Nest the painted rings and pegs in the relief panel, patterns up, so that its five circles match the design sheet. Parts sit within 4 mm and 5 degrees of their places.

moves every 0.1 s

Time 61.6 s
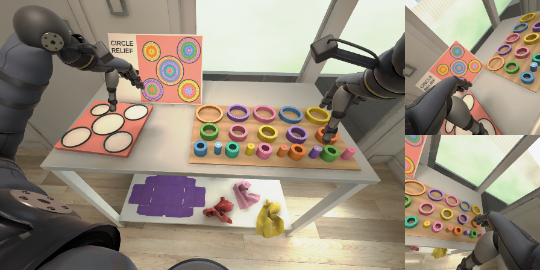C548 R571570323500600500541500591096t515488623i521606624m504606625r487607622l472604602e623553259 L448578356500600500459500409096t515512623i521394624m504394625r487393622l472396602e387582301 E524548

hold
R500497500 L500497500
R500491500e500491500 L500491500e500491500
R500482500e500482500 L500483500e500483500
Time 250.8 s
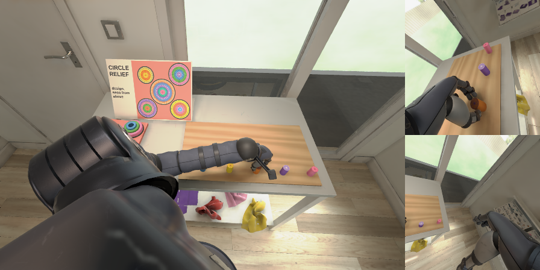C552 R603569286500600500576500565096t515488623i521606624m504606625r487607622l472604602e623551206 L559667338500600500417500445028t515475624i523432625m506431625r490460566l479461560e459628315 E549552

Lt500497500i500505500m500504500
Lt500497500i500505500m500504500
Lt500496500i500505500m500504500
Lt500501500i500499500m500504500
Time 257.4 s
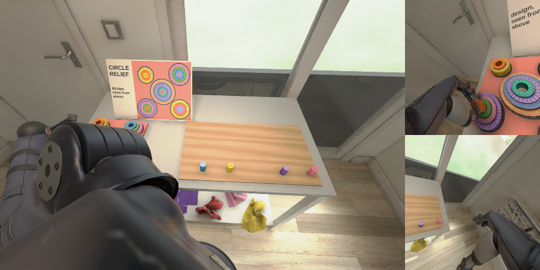C552 R603569286500600500576500565096t515488623i521606624m504606625r487607622l472604602e624551206 L364655357504600504567501426019t515471624i523437625m507438624r490457556l478458551e408610262 E549552

L501502500500481500500
L500502500500481500500
L500505500499482500500
L501515500499489500500
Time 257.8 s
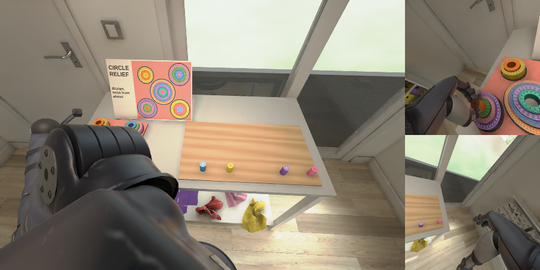C552 R603569286500600500576500565096t515488623i521606624m504606625r487607622l472604602e623551206 L364657357503600505585500447019t515471624i523437625m507438624r490457556l478458551e413615266 E549552

L501523500t501491498i499506499m500502500
L500518500t500497500i500502500m500501500
L500507500t500501500i500499500m500499500
L500502499t500502500i500498500m500498500
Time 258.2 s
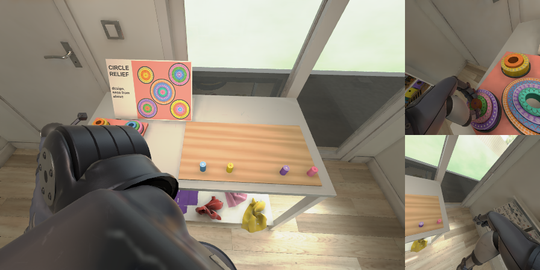C552 R603569286500600500576500565096t515488623i521606624m504606625r487607622l472604602e624551205 L364663357503600505586500450021t515472625i524436626m507438625r490457556l478458551e415617268 E549552

L500501499t500503500i500497500m500497500
Lt500504500i500496500m500496500
Lt500507500i500492500m500491500r500501502l500501501
Lm500492500r500502506l501502505
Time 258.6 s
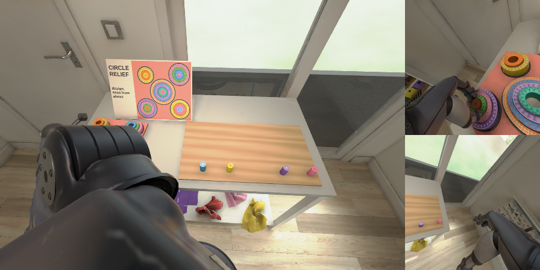C552 R603569286500600500576500565096t515488623i521606624m504606625r487607622l472604602e623551206 L364664357502600505586500450031t515477624i524430626m507432625r490458557l478459551e416618268 E549552

L500500500m500494500r500501504l500501504
Ll500501502
L502495501r500500502l500500502
L504486502
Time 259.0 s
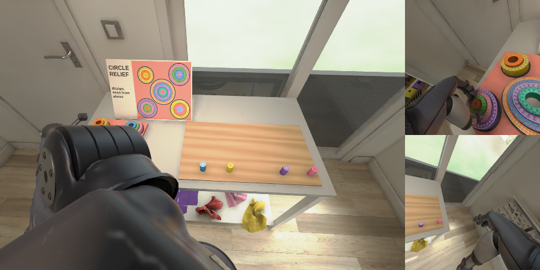C552 R603569286500600500576500565096t515488623i521606624m504606625r487607622l472604602e624551206 L364663357503600505586500450039t515481624i524426626m507426625r490459561l478460556e416618268 E549552

L514482507500503500500r500500502
L531488515500508500500r500500502l501500502
L545495520500511500500r500500502
L550499521499512500500r500500502e505504504
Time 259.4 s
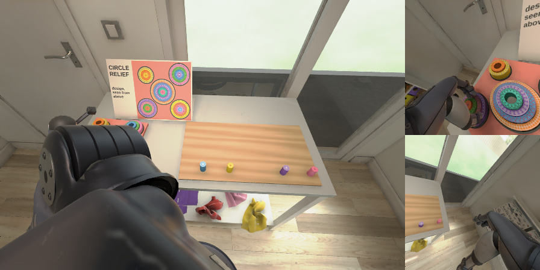C552 R603569286500600500576500565096t515488623i521606624m504606625r487607622l472604602e624551206 L376658363503600505581501442040t515481624i524426626m507426625r490459564l479460558e416618269 E549552

L551500520499513500500l500500501
L551500518500514500500r500501501
L551500516500514500500r500501501
L552500514500514500500
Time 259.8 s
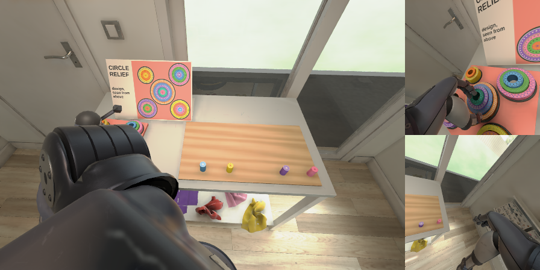C552 R603569286500600500576500565096t515488623i521606624m504606625r487607622l472604602e624551206 L398658371503600503568501427040t515481624i524426626m507426625r490460566l478460559e419621271 E549552

L553500513500514500500
L554501510499514500500
L553500508499514500500e503503507
L553500506500515500500
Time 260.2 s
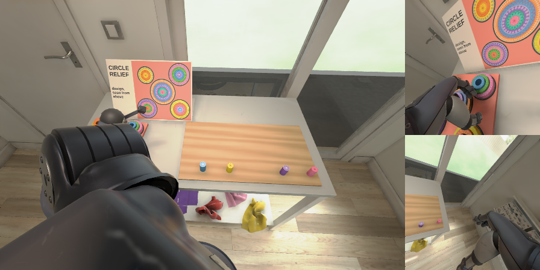C552 R603569286500600500576500565096t515488623i521606624m504606625r487607622l472604602e623551205 L421658375502600502551500414040t515481624i524426626m507426625r490460566l478460559e422623274 E549552

L554500504500515500500
L554500501500515499500
L554500499500516500500
L554500496500516500500
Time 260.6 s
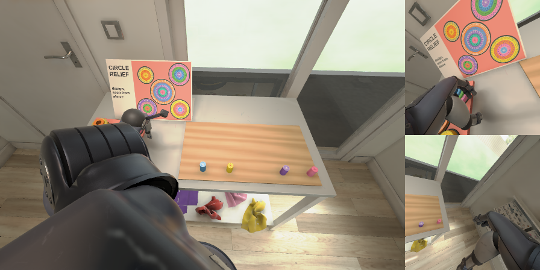C552 R603569286500600500576500565096t515488623i521606624m504606625r487607622l472604602e623551206 L444658376502600501531501405040t515481624i524426626m507426625r490460566l478460559e425625276 E549552

L554500494499516500500
L553501491499517500500e504502508
L553500489500517500500e503502507
L552500487500517499500
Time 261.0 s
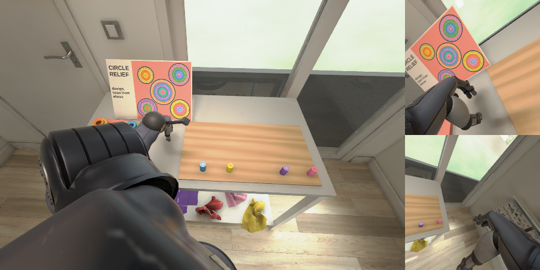C552 R603569286500600500576500565096t515488623i521606624m504606625r487607622l472604602e623551205 L467659372501600500506500400040t515481624i524426626m507426625r490460566l478460559e427626280 E549552

L552500485500517499500
L551500482500518500500
L550500480500518500500
L549500478500518500500
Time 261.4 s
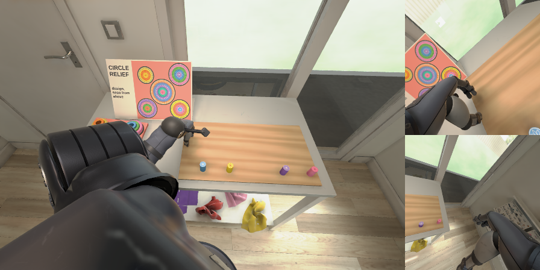C552 R603569286500600500576500565096t515488623i521606624m504606625r487607622l472604602e623551206 L489659365501600500480500402040t515481624i524426626m507426625r490460566l478460559e430628283 E549552

L548501476500518500500
L547501475500519500500
L546500474500519500500
L544500472499518500500
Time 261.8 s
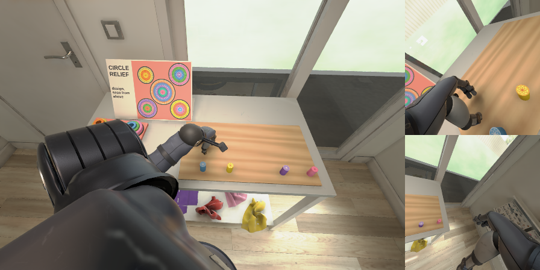C552 R603569286500600500576500565096t515488623i521606624m504606625r487607622l472604602e623551206 L507659356500600500457500410040t515481624i524426626m507426625r490460566l478460559e435630286 E549552

L542500471499517500500
L539500472500517500500
L533500475500515499500
L525500480500511499500
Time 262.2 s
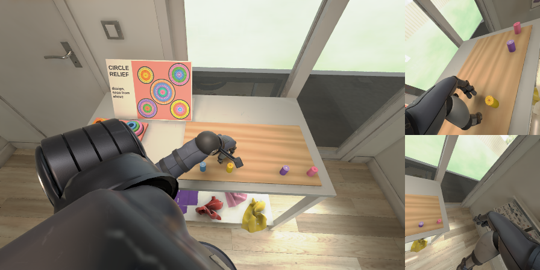C552 R603569286500600500576500565096t515488623i521606624m504606625r487607622l472604602e623551206 L526659342500600500434500425040t515481624i524426626m507426625r490460566l478460559e441632289 E549552

L516500487500507500500
L507500494
hold
hold
hold
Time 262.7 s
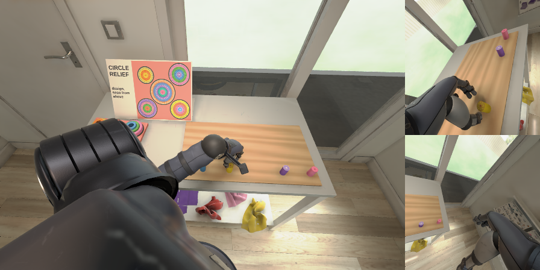C552 R603569286500600500576500565096t515488623i521606624m504606625r487607622l472604602e623551206 L530659339500600500429500429040t515481624i524426626m507426625r490460566l478460559e443632290 E549552

L500508500
L500517500
L500521500
L500518500
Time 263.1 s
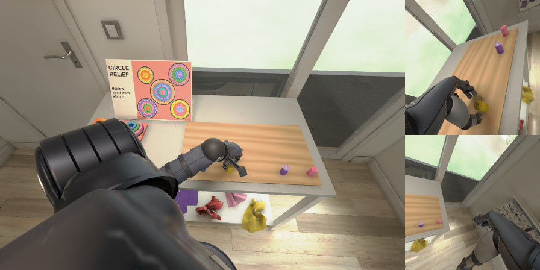C552 R603569286500600500576500565096t515488623i521606624m504606625r487607622l472604602e623551206 L530665339500600500430500429040t515481624i524426626m507426625r490460566l478460559e442632288 E549552

L500511500
hold
hold
Lt500496500i500506499m500504500
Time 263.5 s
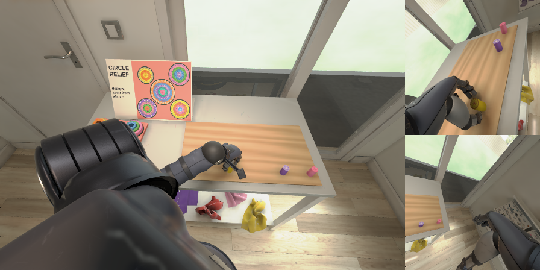C552 R603569286500600500576500565096t515488623i521606624m504606625r487607622l472604602e623551206 L530668339500600500429500429039t515481624i524426626m507426625r490460566l478460559e442632287 E549552

Lt500495500i500507499
Lt500495500i500506500m500504500
Lt500496500i500504500m500504500
Lt500496500i500504500m500504500
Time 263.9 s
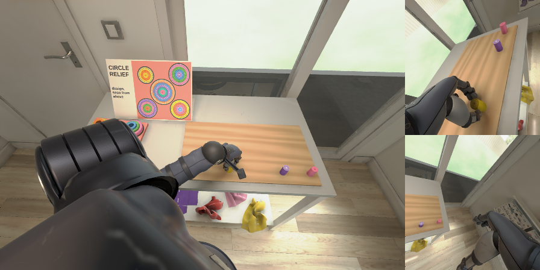C552 R603569286500600500576500565096t515488623i521606624m504606625r487607622l472604602e623551206 L531667339500600500430500429027t515475624i524434625m507432625r490460566l478460559e442632287 E549552

Lt500496500i500505500m500504500
Lt500496500i500504500m500504500
Lt499500500i499500500m500504500
Li500499500m500504501
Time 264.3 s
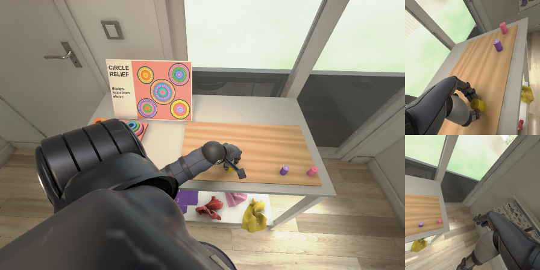C552 R603569286500600500576500565096t515488623i521606624m504606625r487607622l472604602e623551206 L531667339500600500430500429022t515473625i524436626m507436625r490460566l478460559e442632287 E549552

Lm500505500
L500498500t501494499i500503499m500501499
L500493500t501488498i499506499m499502498r500500498l501500498
L500488500t501488497r500500497
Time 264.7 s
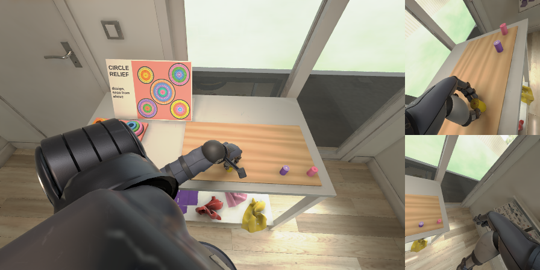C552 R603569286500600500576500565096t515488623i521606624m504606625r487607622l472604602e623551206 L531666339500600500430500429020t515471625i524436626m506437625r490460565l479460558e442632288 E549552

L499483500t501488497i499506498m500505498r500500497l501500497e499498508
L500480500i499507498r500500497
L500487499r500500497l500500498
Lr500500497l500500498
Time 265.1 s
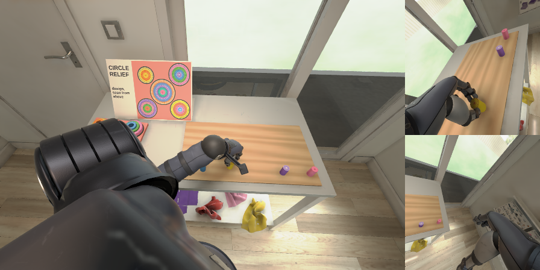C552 R603569286500600500576500565096t515488623i521606624m504606625r487607622l472604602e623551205 L530660339500600500430500429019t515471624i524437626m507437625r490460561l479460555e442632290 E549552

Lr500500497l500500498
L500500500
L498500502r500499497l500499498
L489499509500497500500
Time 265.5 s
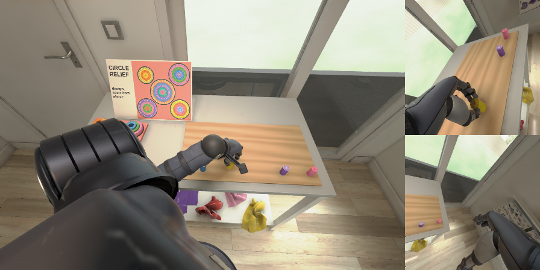C552 R603569286500600500576500565096t515488623i521606624m504606625r487607622l472604602e623551206 L530660339500600500430500429019t515471624i524437626m507437625r490460558l479460553e442632290 E549552

L478498517500493499500
L467497524499489499500r500499499l500499499
L459496529499486500500
L456496531500485500500
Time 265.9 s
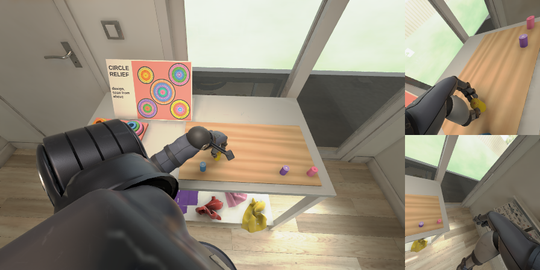C552 R603569286500600500576500565096t515488623i521606624m504606625r487607622l472604602e624551205 L515658350501600499443500418019t515471624i524437626m507437625r490459557l478459552e435629290 E549552

L455497530500485500500r499499499
L455497529500485500500l500500499
L454496528500485500500r500498499
L454496527500486500500t501488497i499508498
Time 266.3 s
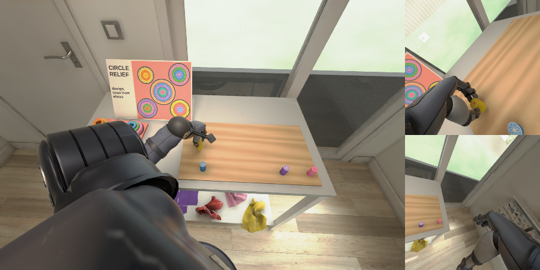C552 R603569286500600500576500565096t515488623i521606624m504606625r487607622l472604602e623551205 L495657363502600499463500407019t515471624i524437626m507437625r490457556l478458551e428626288 E549552

L453497526501487500500t501489497i499507498
L452497525501487500500
L452496524500487500500
L452496523500487500500
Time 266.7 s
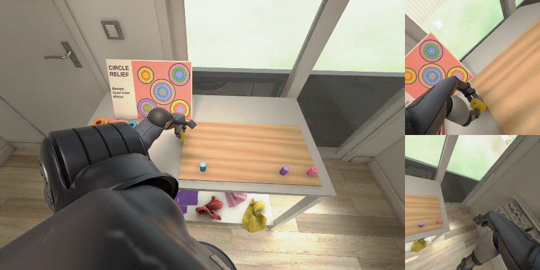C552 R603569286500600500576500565096t515488623i521606624m504606625r487607622l472604602e624551206 L475655373503600500481500402019t515471624i524437626m507437625r490457556l478458551e423623286 E549552

L451496522500488500500
L450497521500489500500t501487496i499508497m499506497
L450497520501490500500t501489497i499507498m499505498
L450496518501490500500t502487497i498508498m500505498
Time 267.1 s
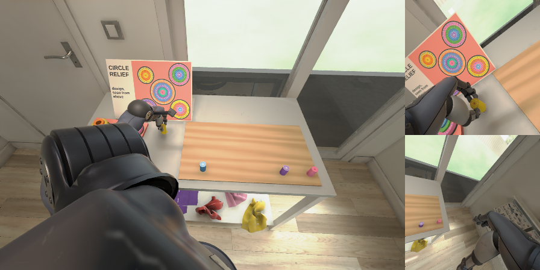C552 R603569286500600500576500565096t515488623i521606624m504606625r487607622l472604602e624551205 L454654382503600500497501400019t515471624i524437625m506438625r490457556l478458551e418620286 E549552

L450496517500490500500t502485496m500506498
L449496516500491500500t502484495i498509497m500507497
L448497515500491500500
L448497514501491500500
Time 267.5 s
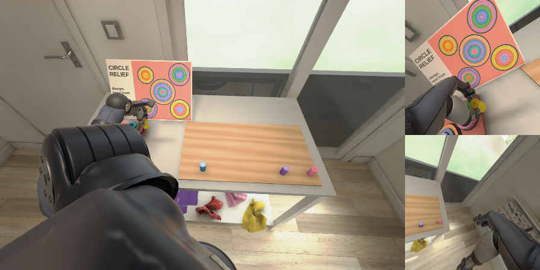C552 R603569286500600500576500565096t515488623i521606624m504606625r487607622l472604602e624551205 L432652389504600501511500401018t515471624i523437625m506438624r490457556l478458551e414616287 E549552

L448497513501492500500
L448499511500493500500
L447499511500493500500e489488507
L447500509501493500500e489488507
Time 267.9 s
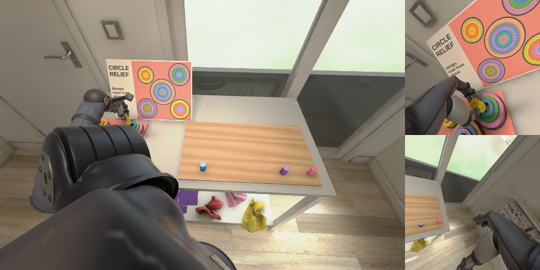C552 R603569286500600500576500565096t515488623i521606624m504606625r487607622l472604602e623551205 L409652394505600502521500402018t515471624i523437625m506438624r490457556l478458551e410612290 E549552

L447500508501493500500
L447500507501494500500
L447499507501494500500
L450500505500495500500
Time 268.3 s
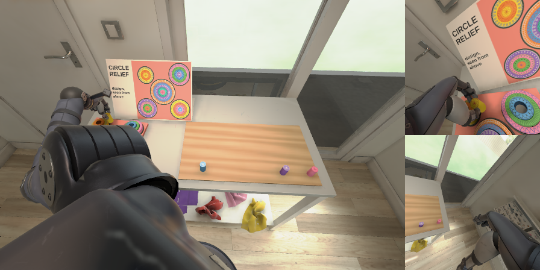C552 R603569286500600500576500565096t515488623i521606624m504606625r487607622l472604602e624551206 L386652397506600503530501405018t515471624i523437625m506438624r490457556l478458551e407607294 E549552

L454501503500495500500
L463502502501496500500
L474502501
L486501501500499501500
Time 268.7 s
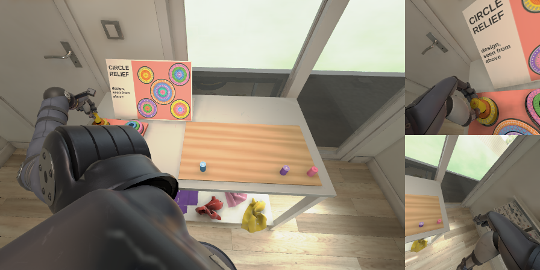C552 R603569286500600500576500565096t515488623i521606624m504606625r487607622l472604602e624551205 L372653398506600504534501406018t515471624i523437625m506438624r490457556l478458551e405603299 E549552

L496500500500499501500
Lt501490498i499507498m500504499
hold
L500501500
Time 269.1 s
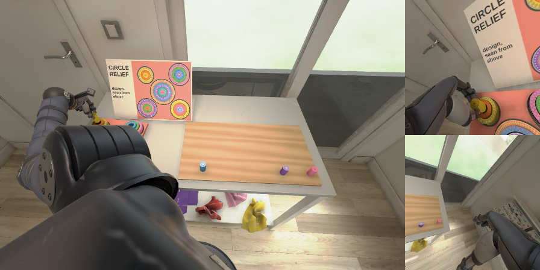C552 R603569286500600500576500565096t515488623i521606624m504606625r487607622l472604602e623551206 L372653398505600504535502406019t515471624i524437625m506438625r490457556l478458551e405603299 E549552

L499505500500499499500t501489497
L499508500500496498500
L500507500500490499500
L500505500500484500500
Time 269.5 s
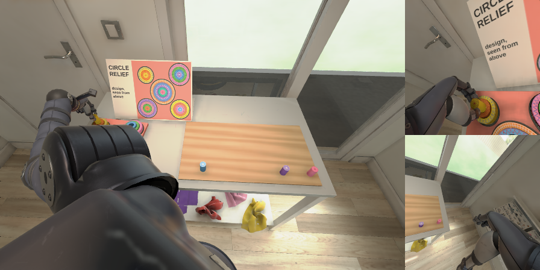C552 R603569286500600500576500565096t515488623i521606624m504606625r487607622l472604602e624551205 L372655398507600504544501410019t515471624i524437625m506438625r490457556l478458551e406604299 E549552

L501502500501481500500
L501501499501481500500
L501503499500481501500
L500506500499482500500
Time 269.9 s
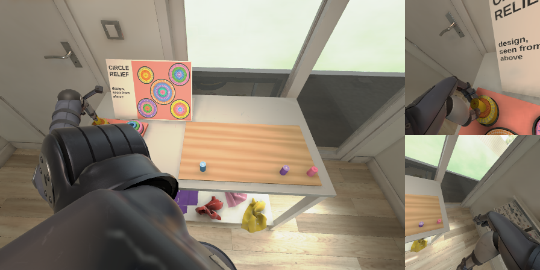C552 R603569286500600500576500565096t515488623i521606624m504606625r487607622l472604602e624551206 L372657398505600507568502426019t515471624i524437625m506438625r490457556l478458551e409608300 E549552

L500514501500489500500
L500521500t501492498i499505498m500503499
L500517499t500497500i500502500m500501500
L500507500500500500500t500501500i500499500m500499500
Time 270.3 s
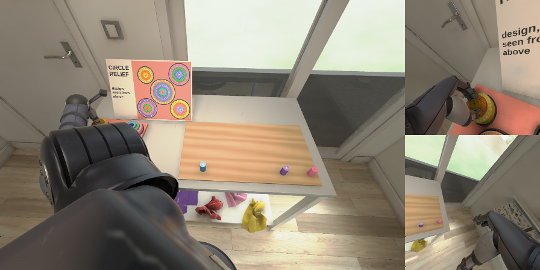C552 R603569286500600500576500565096t515488623i521606624m504606625r487607622l472604602e624551205 L372663398505600507572501431020t514472625i524437626m506437625r490457556l478458551e412610301 E549552

Lt500502500i500498500m500498500
L500501500t500503500i500497500m500497500
Lt500504500i500496500m500495500
Lt500508500i500491500m500489500r500502504l501501504
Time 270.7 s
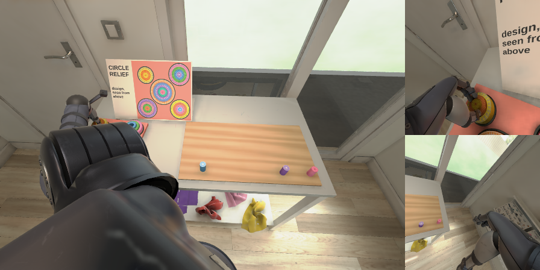C552 R603569286500600500576500565096t515488623i521606624m504606625r487607622l472604602e623551206 L372664398505600507572501431028t514476625i524432626m506433625r490457556l478459551e412610302 E549552

Lt501509500m500491500l500501503
L500500500t501505500r500502507l501502505
Lt500501500r500501504l500501503
L503492500t500499500r500500504
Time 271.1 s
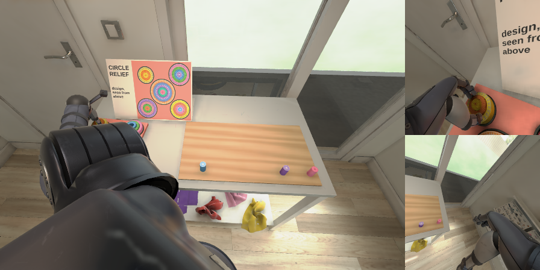C552 R603569286500600500576500565096t515488623i521606624m504606625r487607622l472604602e624551205 L372664398505600507572501431041t515482625i524426626m506425625r490459563l478461556e413610302 E549552

L507482499500501500500r500500502l500500502
L522483498499504500500t500499500r500500502
L541491497499507500500r500500502
L552497496499508500500l501500502
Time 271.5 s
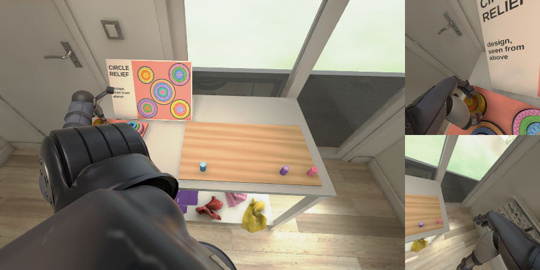C552 R603569286500600500576500565096t515488623i521606624m504606625r487607622l472604602e624551206 L384658398504600506567501426040t515481625i524426626m506425625r490459565l478461558e413612298 E549552

L555499495500509500500r500501501
L556500495500510500500e506510487
L556500495499511500500
L554500494499511500500
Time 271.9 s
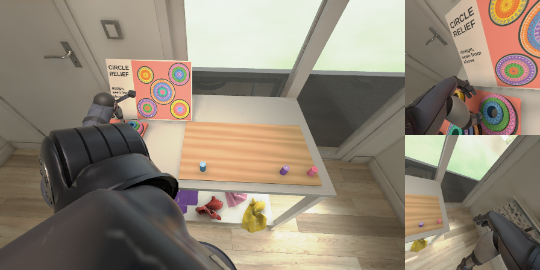C552 R603569286500600500576500565096t515488623i521606624m504606625r487607622l472604602e623551206 L408658395504600504556501417040t515481625i524426626m506425625r490460566l479461559e416617292 E549552

L554501494500511500500
L555501493500512499500
L555500492499512499500
L555500492499513500500
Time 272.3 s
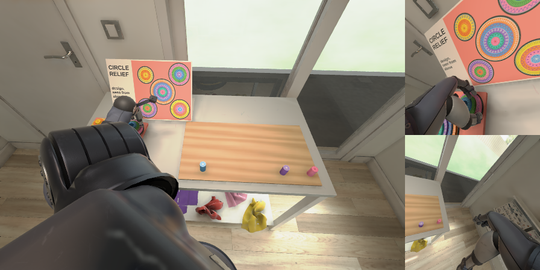C552 R603569286500600500576500565096t515488623i521606624m504606625r487607622l472604602e623551206 L431658392505600503540501409040t515481625i524426626m506425625r490460566l479461559e420620290 E549552

L555500492499513500500
L554501491500513500500e506503502
L554500491500514500500
L554500490500515500500
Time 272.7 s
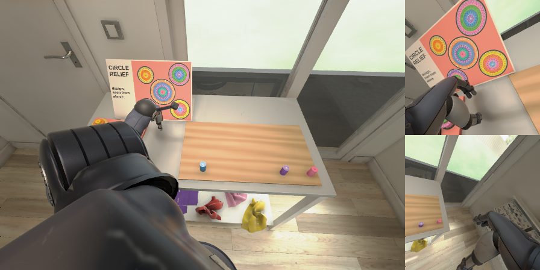C552 R603569286500600500576500565096t515488623i521606624m504606625r487607622l472604602e624551206 L455658388504600502521501402040t515481625i524426626m506425625r490460566l479461559e423622290 E549552

L554500490499515500500
L554500489499515500500
L554500489500515500500
L553501488500515500500
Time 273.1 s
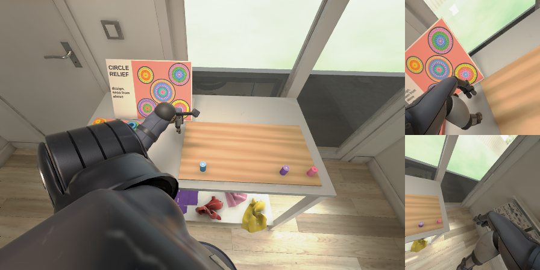C552 R603569286500600500576500565096t515488623i521606624m504606625r487607622l472604602e623551206 L478658383504600501499501400040t515481625i524426626m506425625r490460566l479461559e427625294 E549552

L553500487500516500500
L554499487500516500500
L554500487500516500500
L553500486499516499500
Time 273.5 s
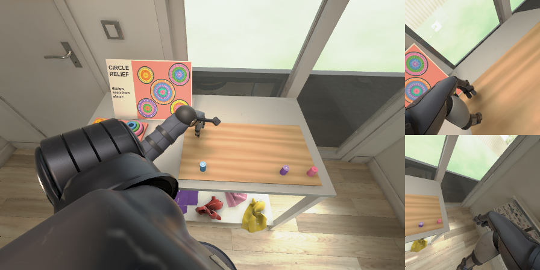C552 R603569286500600500576500565096t515488623i521606624m504606625r487607622l472604602e623551206 L501658378503600500475501403040t515481625i524426626m506425625r490460566l479461559e434627299 E549552

L553500485499516499500
L553500485500515500500
L553500485500515500500
L553500484500515500500
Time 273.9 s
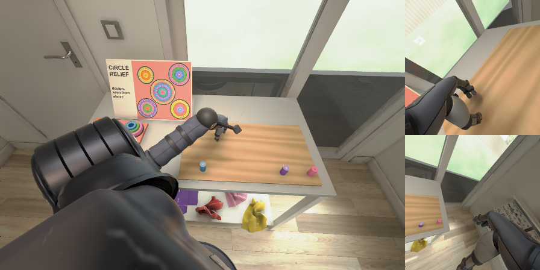C552 R603569286500600500576500565096t515488623i521606624m504606625r487607622l472604602e623551206 L524659371503600499454500411040t515481625i524426626m506425625r490460566l479461559e445629306 E549552

L552500483500515500500
L552500483500514500500
L552500483500514499500
L552500482501514499500
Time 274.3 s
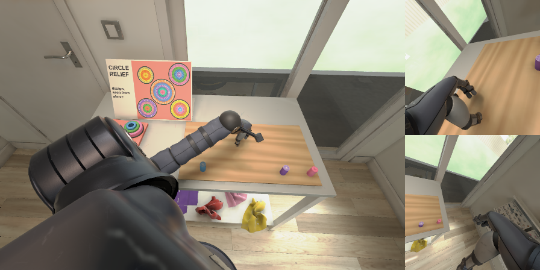C552 R603569286500600500576500565096t515488623i521606624m504606625r487607622l472604602e623551206 L546659364502600498436500423040t515481625i524426626m506425625r490460566l479461559e458630310 E549552

L552500481501513500500
L552499481500512500500
L552499481500512500500
L551500480500512500500
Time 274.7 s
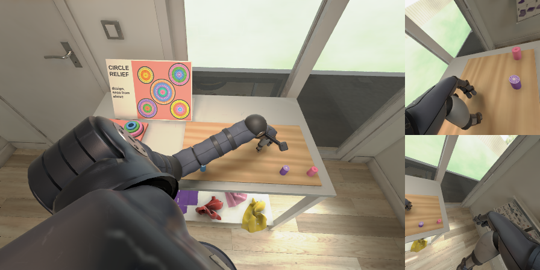C552 R603569286500600500576500565096t515488623i521606624m504606625r487607622l472604602e623551206 L569659355501600499423500436040t515481625i524426626m506425625r490460566l479461559e474629313 E549552

L551500479500511500500
L551500479500511499500e537490506
L551499478501511499500e533483515
L550500478501510500500e533477520
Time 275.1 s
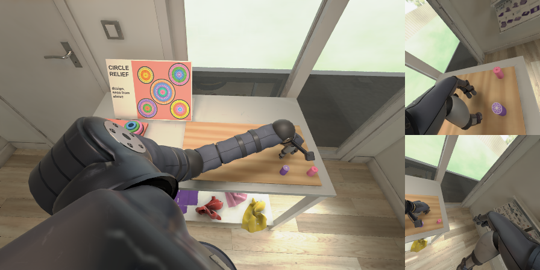C552 R603569286500600500576500565096t515488623i521606624m504606625r487607622l472604602e623551206 L591659346500600499414500450040t515481625i524426626m506425625r490460566l479461559e490624316 E549552

L550500478500509500500e536475517
L547500479500508500500e538479505
L544499480500508499500
L537500482500507499500
